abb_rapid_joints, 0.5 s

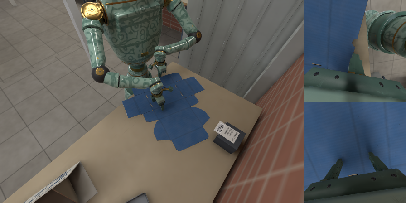R joints 60 24 -86 83 86 -80 3, 454 -76 16, 3 17 -99, 99 -16 0, 79. L joints 48 25 -91 119 82 -114 34, 247 62 34, -2 1 -100, -99 13 3, 0. Torso joints 386. Base. Camera 917 -411 836, -50 30 -81, 54 84 -2
T_ROB_R: MoveAbsJ [60.5,24.1,-85.8,83.4,85.9,-80.2,2.5], vmax, fine, tool0;
T_ROB_R: g_MoveTo 79.1;
T_ROB_L: MoveAbsJ [48.2,25.2,-91.3,119.3,81.7,-113.7,33.8], vmax, fine, tool0;
T_ROB_L: g_MoveTo 0.0;
Set_torso [386.4];
Set_base [0.0,0.0,0.0];

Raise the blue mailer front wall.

T_ROB_R: MoveAbsJ [59.5,23.9,-85.9,82.5,85.2,-78.9,1.2], vmax, fine, tool0;
T_ROB_R: g_MoveTo 80.0;
T_ROB_L: MoveAbsJ [54.1,24.3,-88.4,119.1,89.2,-115.9,34.0], vmax, fine, tool0;
Set_base [0.1,-0.2,0.0];
